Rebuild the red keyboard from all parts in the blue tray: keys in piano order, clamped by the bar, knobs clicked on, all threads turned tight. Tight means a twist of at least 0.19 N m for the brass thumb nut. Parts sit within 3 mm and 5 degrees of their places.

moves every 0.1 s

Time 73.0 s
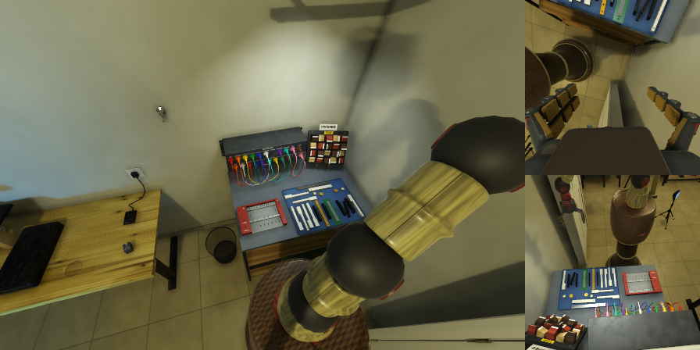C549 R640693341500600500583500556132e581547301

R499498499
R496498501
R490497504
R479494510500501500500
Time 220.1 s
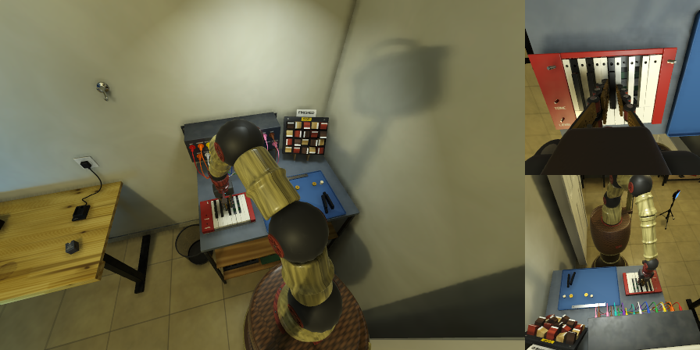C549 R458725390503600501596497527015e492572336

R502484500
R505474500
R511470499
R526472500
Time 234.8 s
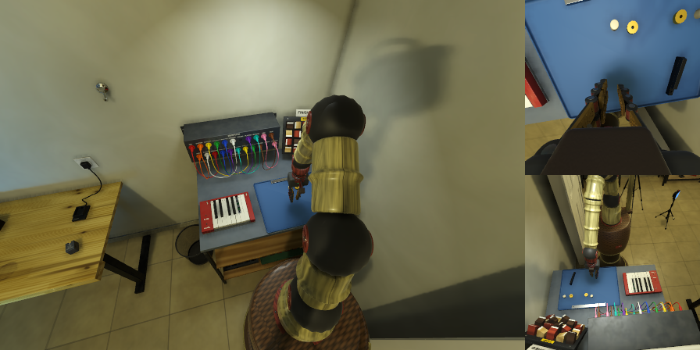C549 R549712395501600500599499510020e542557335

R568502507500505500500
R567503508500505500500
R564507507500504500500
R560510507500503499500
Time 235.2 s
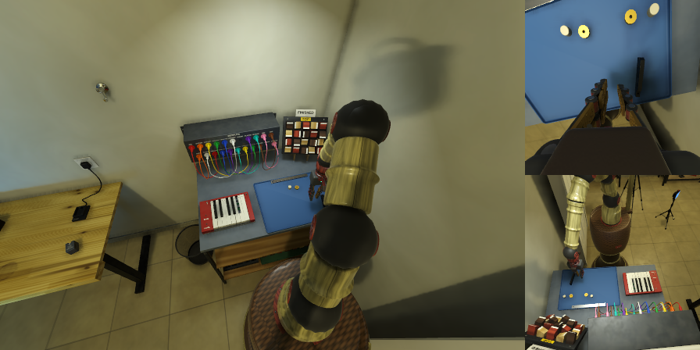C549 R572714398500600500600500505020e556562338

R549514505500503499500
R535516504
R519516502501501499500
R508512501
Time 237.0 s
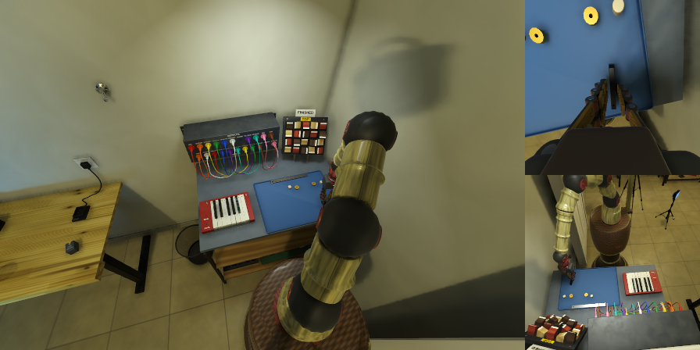C549 R590726400500600500600500503020e566571343

R500509498
R500505499500500500488
R500501499
R499500499
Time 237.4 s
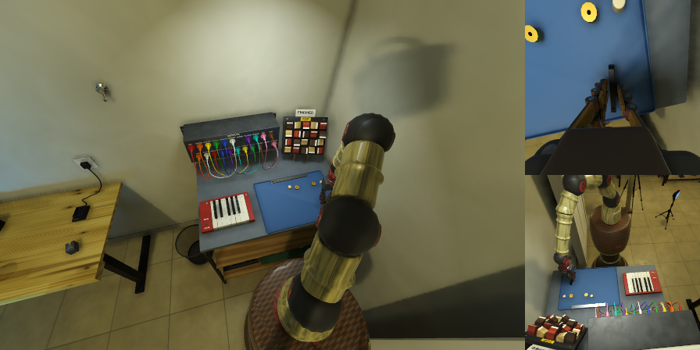C549 R590729400500600500600500503019e566573345

hold
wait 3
R500498498500500500497
hold
hold
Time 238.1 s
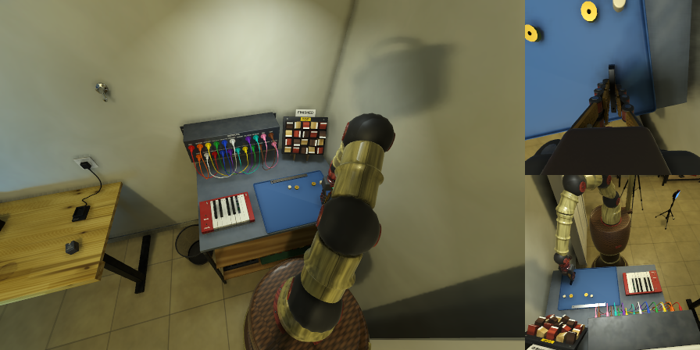C549 R590729400500600500600500503010e566573345

hold
R500492499
R498485499501499500500
R490477499501493500500
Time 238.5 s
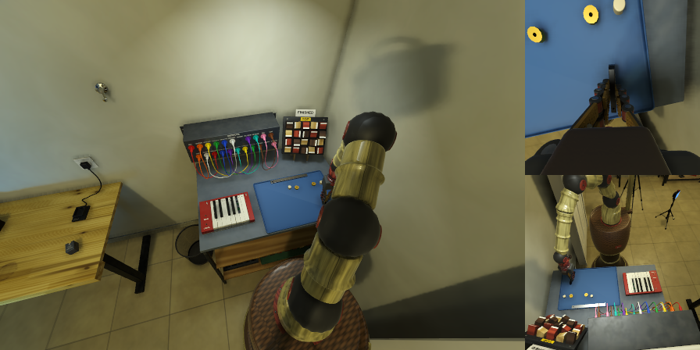C549 R590727400500600500600500503010e566572343

R479475497500486500500
R465476497500473500500
R454481495499463500500
R447486495500456500500
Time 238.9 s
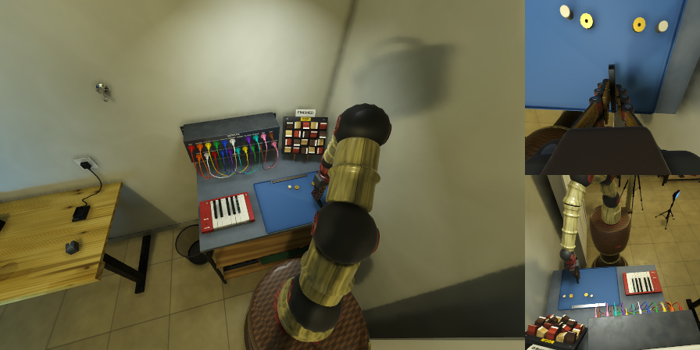C549 R575717399501600500591499542010e558564340

R445489496500455500500
R445491495500454501500
R445492495500454501500
R445493495500454501500
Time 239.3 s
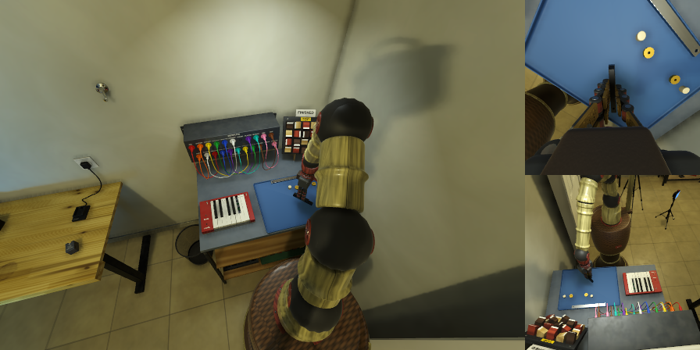C549 R553714398501600500548499588010e546560337

R444495495500455501500
R444495496500455501500
R444495496500454501500
R444495496500454501500
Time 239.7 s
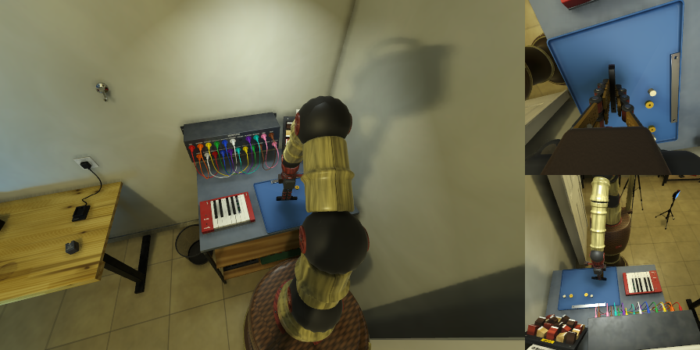C549 R531713397501600500486500599010e535558336

R444495495500454501500
R444494495500454501500
R444494495500454501500
R444495496500455501500
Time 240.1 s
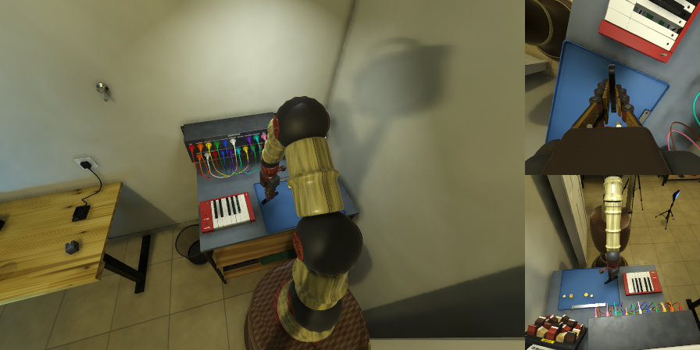C549 R509711395501600500430500571010e523557334

R444496496500455501500
R444497496500454501500
R444498496500454501500
R446501496500456501500
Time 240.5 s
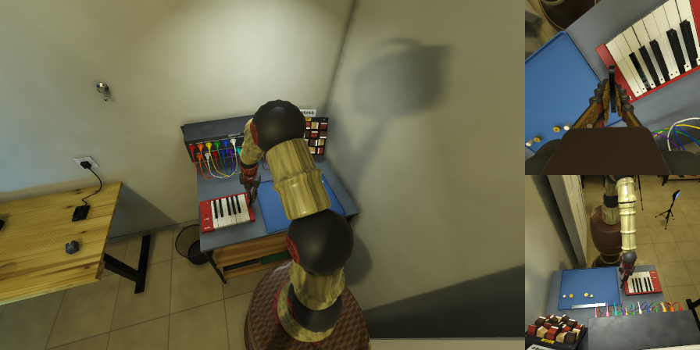C549 R487711393501600500401501516010e512559333

R450505496500459501500
R458510497500467501500
R469514498500477501500
R482513499500488502500
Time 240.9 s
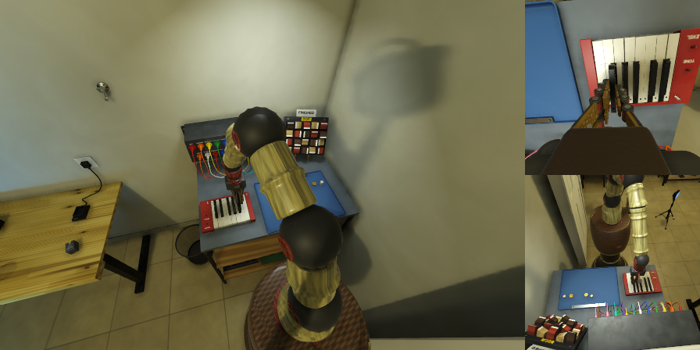C549 R473715392501600500403501477010e503563334

R493511500500495502500
R500506500500499501500
hold
hold
hold
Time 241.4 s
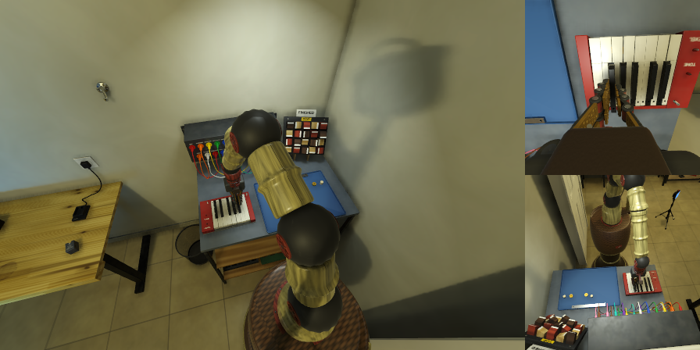C549 R471718392500600500404500473010e501565335

hold
hold
R502499500
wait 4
R501500499
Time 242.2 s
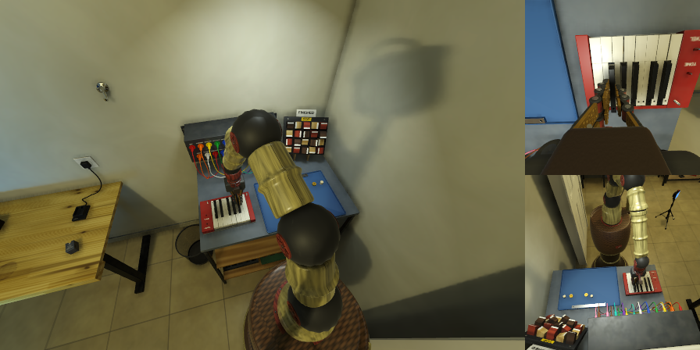C549 R471718393500600500404500473010e501565336

R501502499
R501504499
R501504500
R501504500500501500500
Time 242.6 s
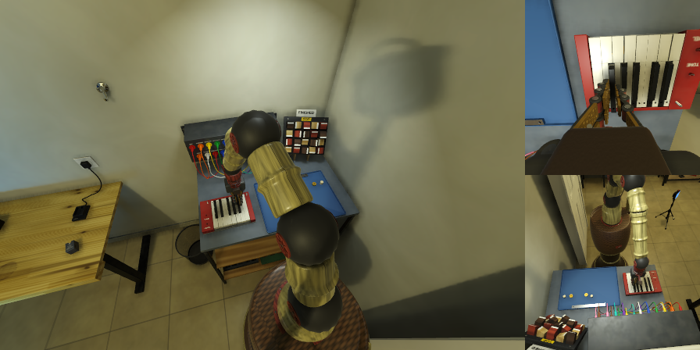C549 R471720392500600500404500473010e501567336

R501504500
R501504499
R501504499
R501504499
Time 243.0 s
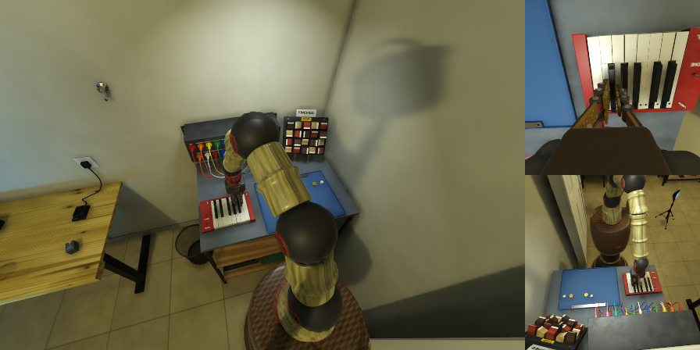C549 R471722392500600500403500474010e500568337

R501504500
R501504500
R501503499501500500500
R501502499
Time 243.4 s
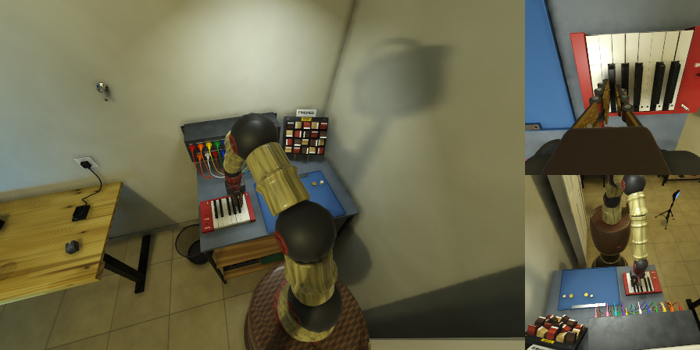C549 R471725393500600500403500474010e500569338

hold
hold
R501499499500500500505
R501498499
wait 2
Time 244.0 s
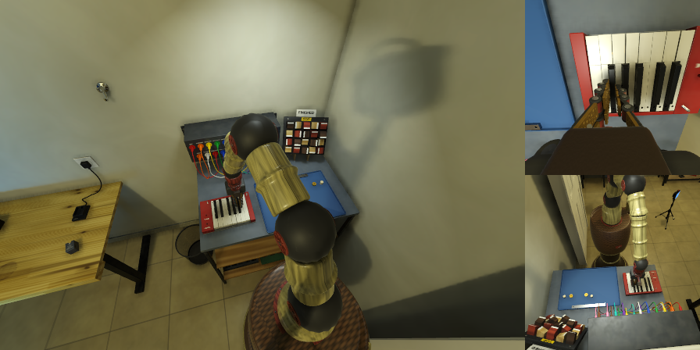C549 R471725392500600501404500474010e500569338

hold
hold
hold
hold
R501492500
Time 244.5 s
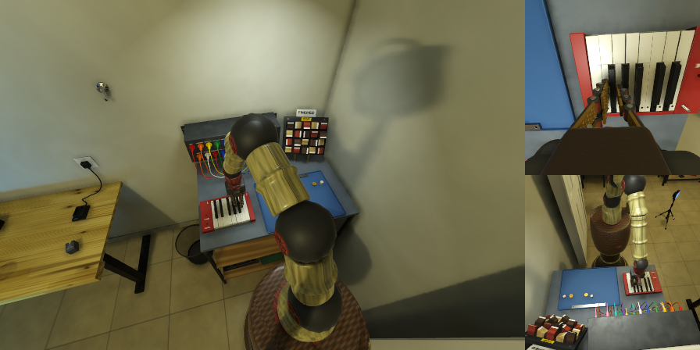C549 R471725392500600501404500474015e500569338

R501485500500500500540
R504475502500502500540
R510471505500506500540
R523473512500517499540
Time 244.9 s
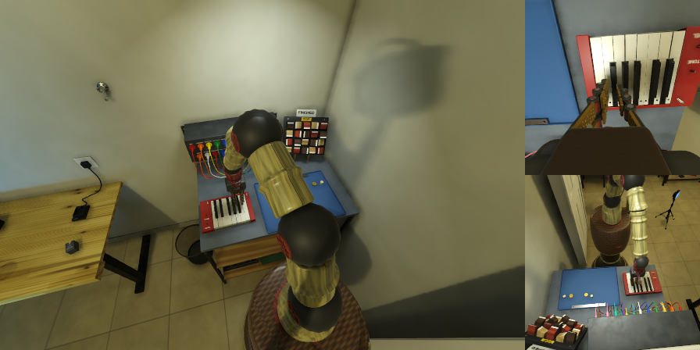C549 R473717393500600501403501477019e503564335

R535480519500529498540
R546488524499538497540
R551492529499543497540
R554496530499546497537
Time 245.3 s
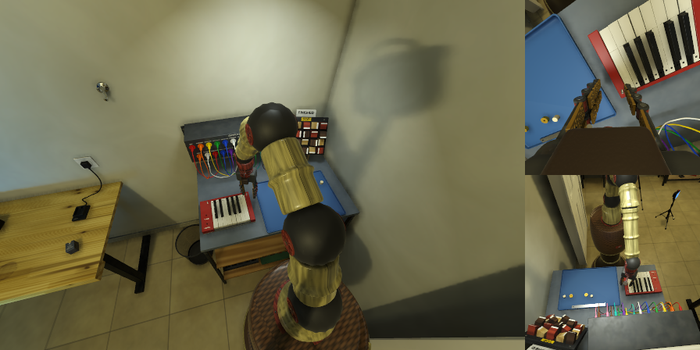C549 R489711403503600499403503524052e511563338

R554497530499546497500
R554499528498546496500
R553499528498546497500
R552500529498546497500
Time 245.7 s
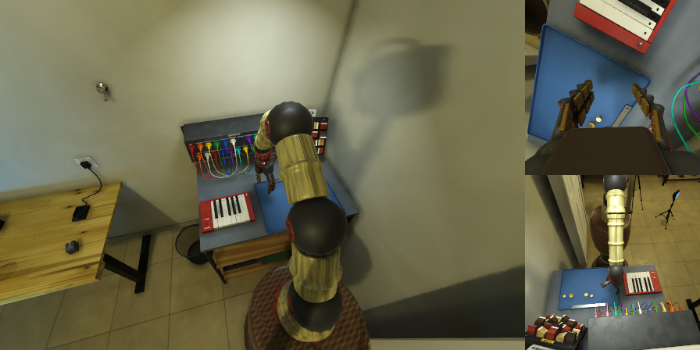C549 R510711414505600493437508577080e521567346

R552500529497545498500
R552500529497545498500
R552500528497545499500
R552500528498546499500
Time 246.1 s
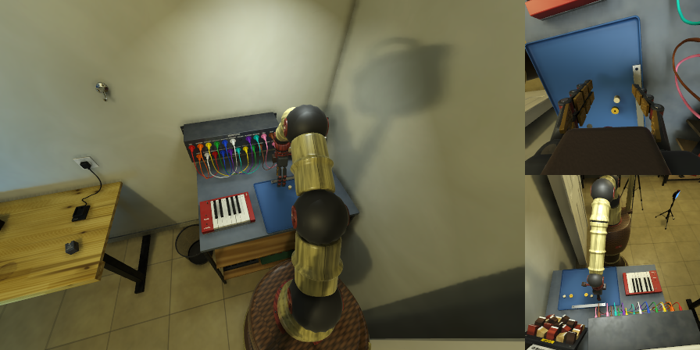C549 R528712425501599487487513598080e533575355

R552500528498546499500
R551501529498546500500
R550503528498545501500
R548506527498543501500
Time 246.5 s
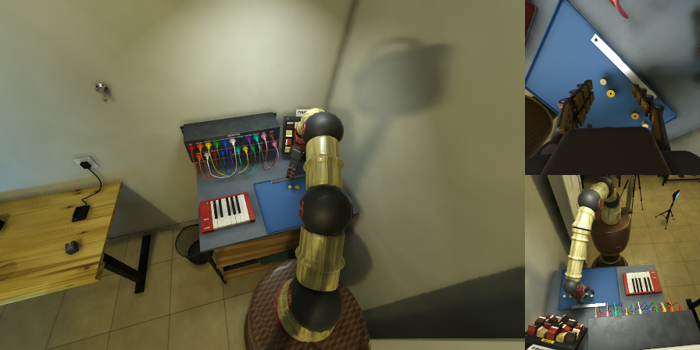C549 R551713438490599486555517582080e547584362

R545509525498540501500
R536513520499532501500
R527515514500524501500
R515514507501513500500
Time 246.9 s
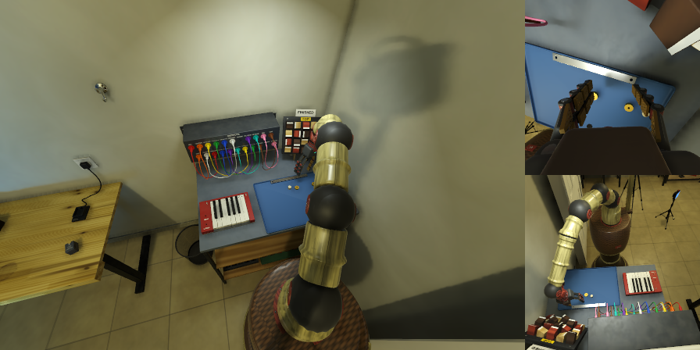C550 R565719447482598489586521547080e557595366

R507511502
R500505500
R499501499
hold
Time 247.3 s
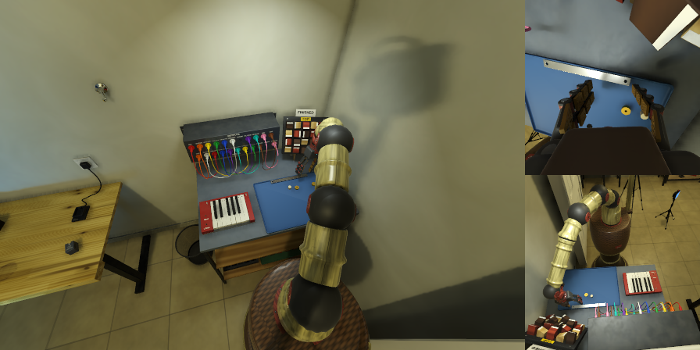C550 R568722448482598491588520544080e559598367

hold
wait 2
R499498498
R498498497
hold
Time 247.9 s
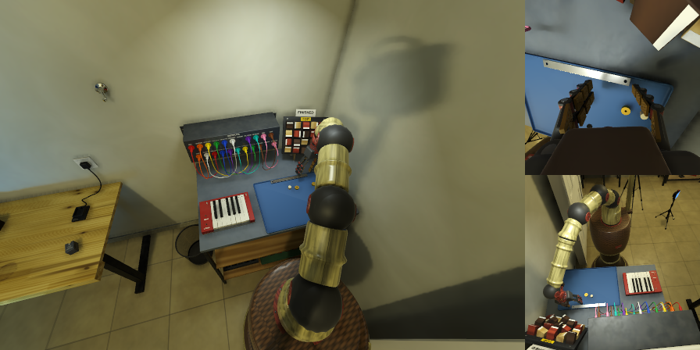C550 R568722448483598491587520544080e558598367

hold
hold
R501503499500501500500
R502509500
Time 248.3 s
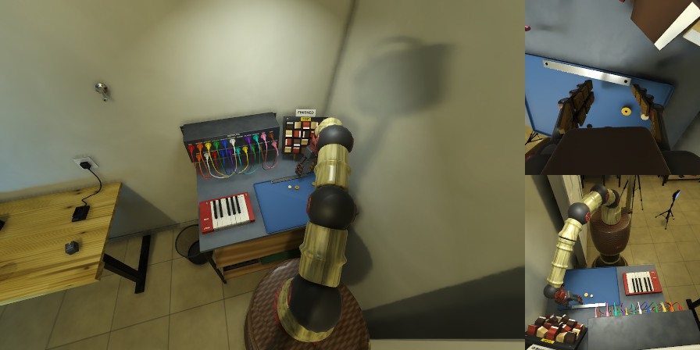C549 R568723448482598491588520544080e558598367

R501516500
R500518500
R500516498
R499510498
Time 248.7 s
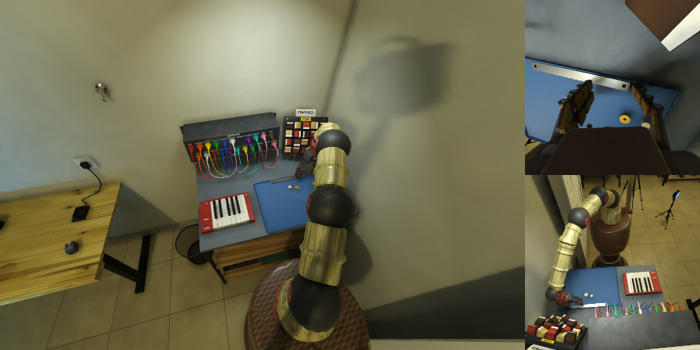C550 R568731448482598491588520543080e559603369

R497503497
R494500496
R492498495
R490498493
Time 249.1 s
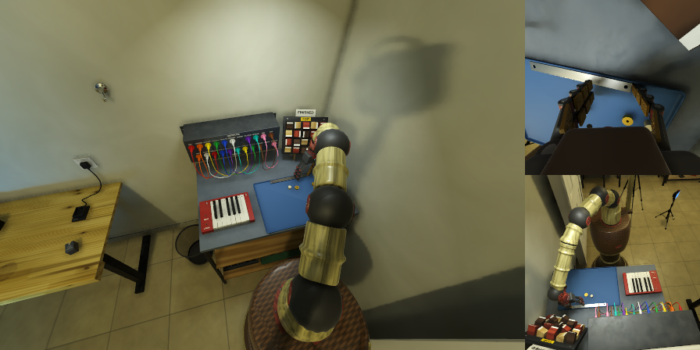C550 R566732447483598491588519544081e558603369

R488498491
R486498490
R485498490
R484498489
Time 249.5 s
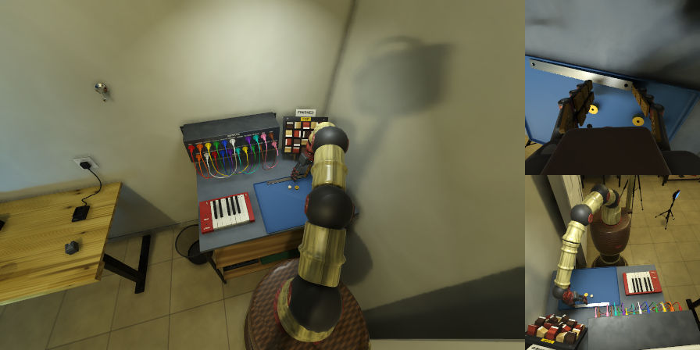C550 R561731444483598491588519543080e555599367

R483498488
R483498488
R484498489
R485498490
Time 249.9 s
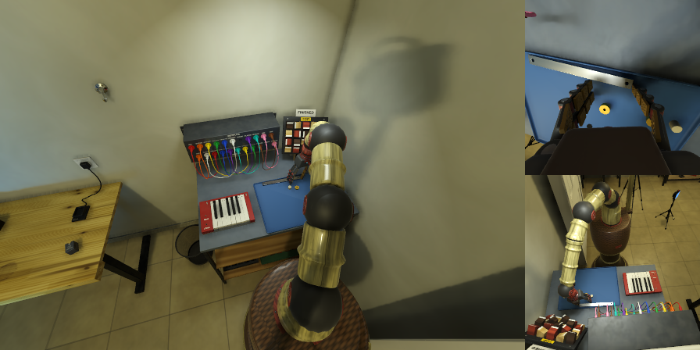C549 R554732440483598491588519544081e552596366

R487498491
R489498493
R493498494
R496498495
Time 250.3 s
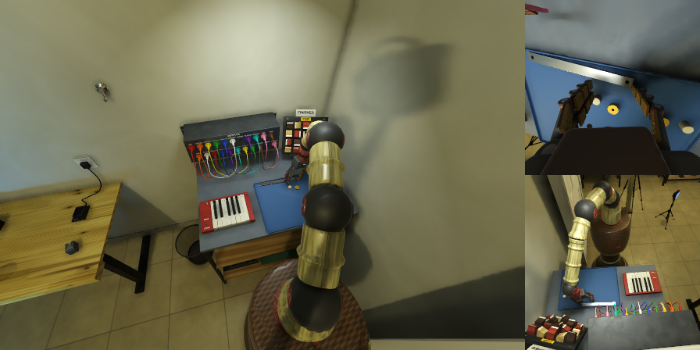C549 R550731438483598491588519544080e550594365

R499497497
R501494499
R501487500
R501481500
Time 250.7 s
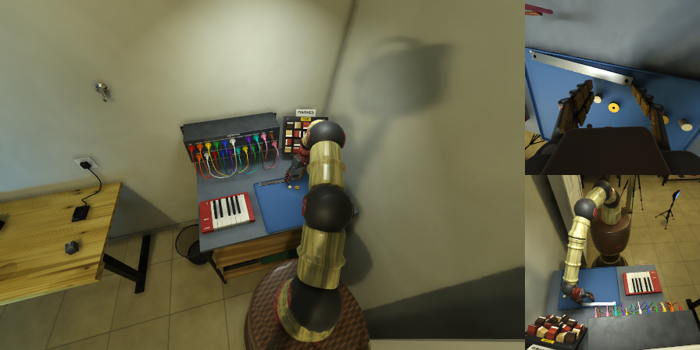C550 R551729437482598491588520544080e550592365

R500477499
R500478499
R500485499
hold
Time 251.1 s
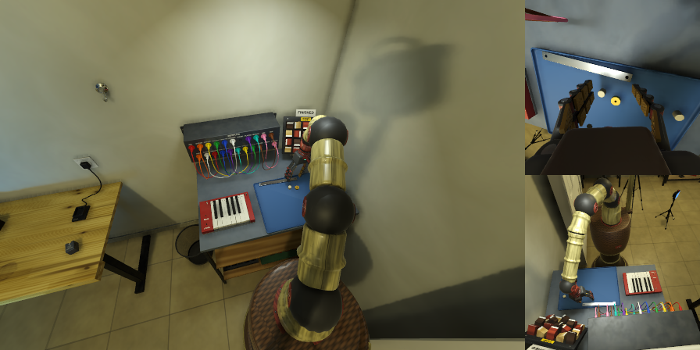C549 R551722438482598491588520544080e550588363

hold
hold
R499498498
R499495498
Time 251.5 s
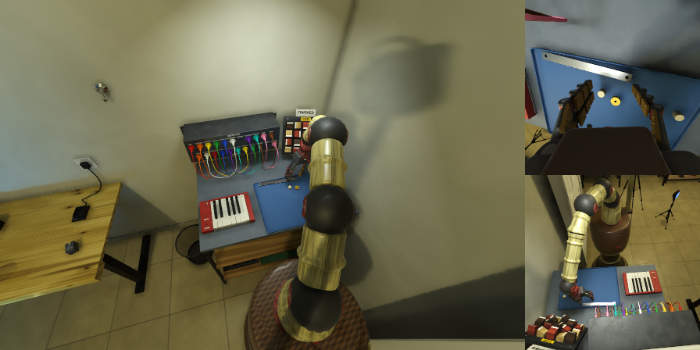C549 R551723438482598491588520544080e550588363

R499489498
R496484500504502500460
R490480503510506500460
R481482505515509500460
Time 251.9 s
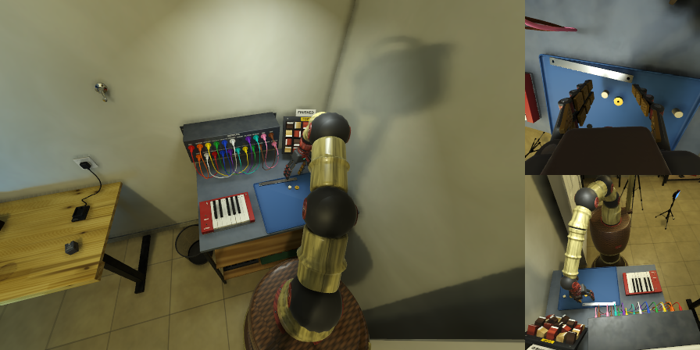C550 R548717438482598500590516540080e549582359

R472487507518511500500
R467496509519511499460
R466502511519512498460
R471507509518511498460
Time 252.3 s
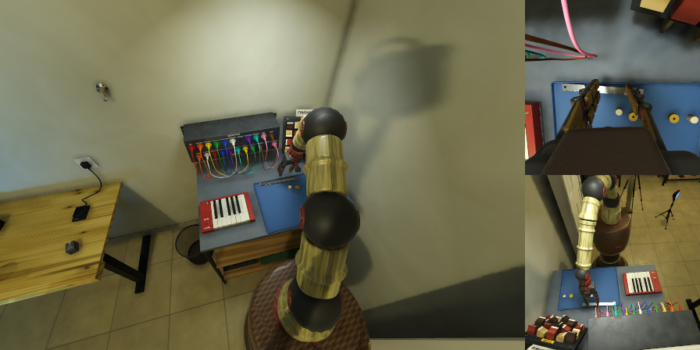C549 R536716443486595528596505528050e542574352

R479512506516509498468e483504497
R488513503512507498500e488509502
R495512501507504499500e494511504
R499508499503502500500
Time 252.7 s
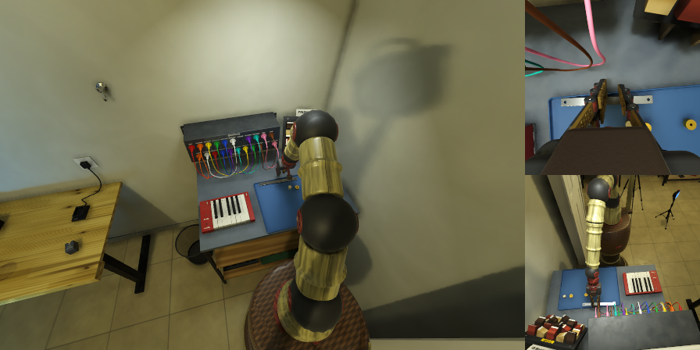C549 R532721445491590542598500521023e537575351

R500503498
R499499499501500500500
R499498498
hold
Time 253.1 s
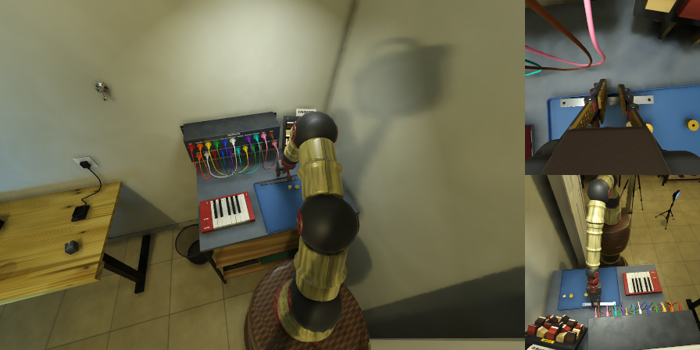C549 R531721445491590543598500521023e536576350

hold
R500504499
R500510499
R500514499
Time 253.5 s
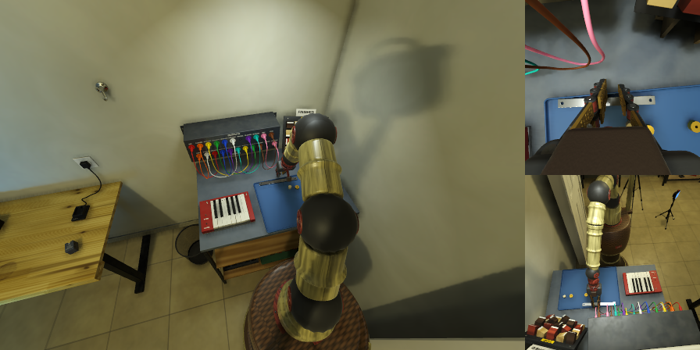C549 R531724445491590542598500521023e536578351

R500513499
R500509498
R500505498
hold
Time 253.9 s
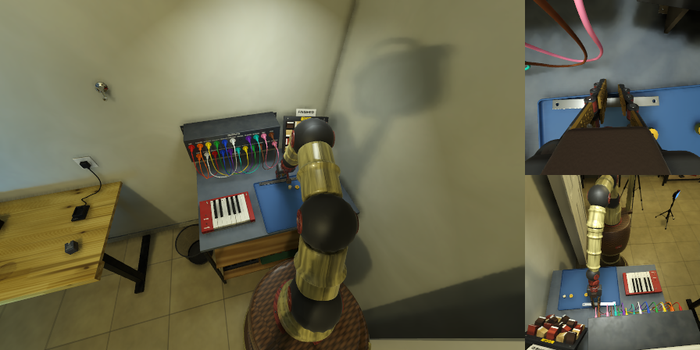C549 R531728445491590542598500521023e536582352

R500499498
hold
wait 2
R500499499
R500500499
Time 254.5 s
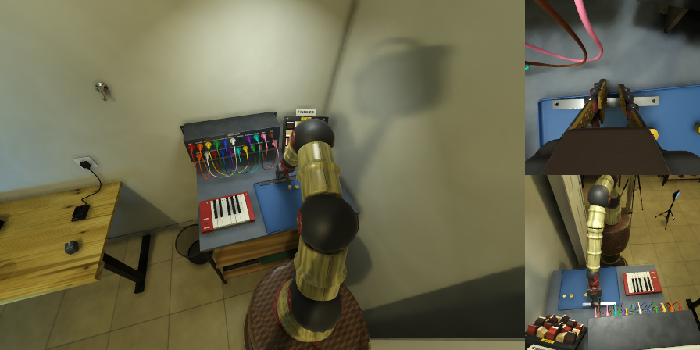C549 R531728445491590542598500521023e536582352

R500501498
R500502498
R500501498
R500498498
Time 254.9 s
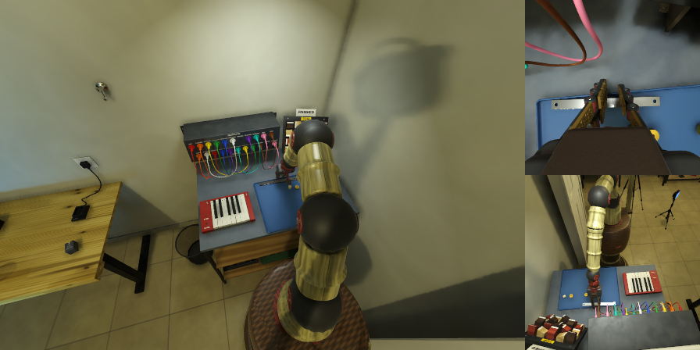C549 R531729445491590543598500521023e536583352

R500499499
hold
hold
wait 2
R500500497
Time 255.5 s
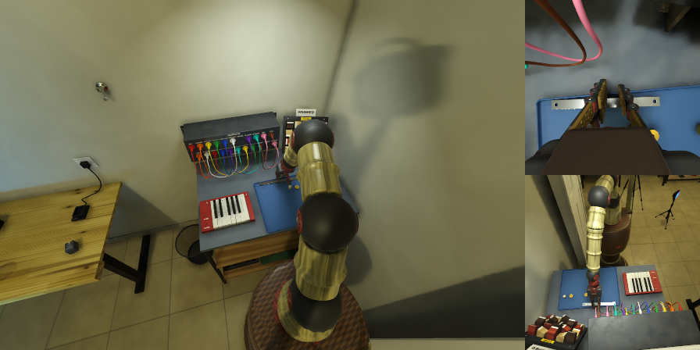C549 R531729445491590542598500521023e537583352

R500500495
R501500493
R501500491
R501500492
